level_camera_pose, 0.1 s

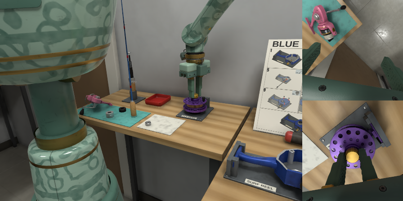R 146 275 794, 0 100 -1, 84 1 55, 24. L -360 150 910, 0 100 0, -100 0 -1, 110. Base. Camera 355, -2 34 94, 100 7 0
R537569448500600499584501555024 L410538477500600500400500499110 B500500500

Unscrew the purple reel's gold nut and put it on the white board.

R537569449499600500581501558000 L410538478
